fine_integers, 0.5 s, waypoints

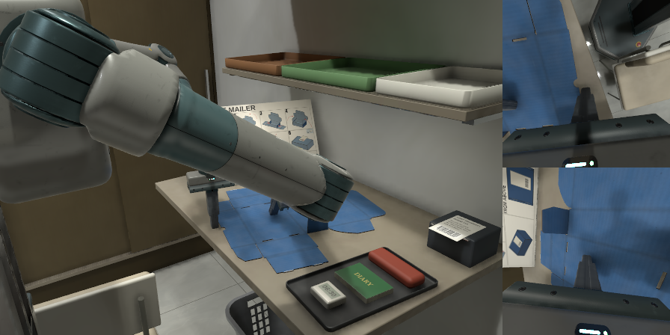R 610 202 17, 12 57 -81, -17 -80 -58, 0. L 427 238 12, 0 0 -100, -98 19 0, 0. Base. Camera 41 -753 581, 43 83 -35, 88 -48 -5
61000,20162,1736,-25112,2622,-839,0,42682,23809,1206,-19907,24230,23,0,0,0,0

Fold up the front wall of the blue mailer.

61010,20039,599,-25185,2640,-816,0,43797,23590,1664,-19921,24241,-1,32,-1,-3,5
